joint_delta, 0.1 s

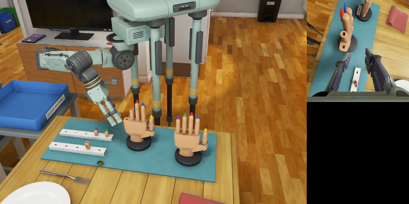R joints 6 99 -70 110 118 -80 134, 425 416 983, -33 33 -88, 45 88 17, 41. Torso joints 606. Base. Camera 683 1257 1622, -37 -74 -55, -88 47 -3

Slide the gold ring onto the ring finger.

R438502447424427432247500 B500500500
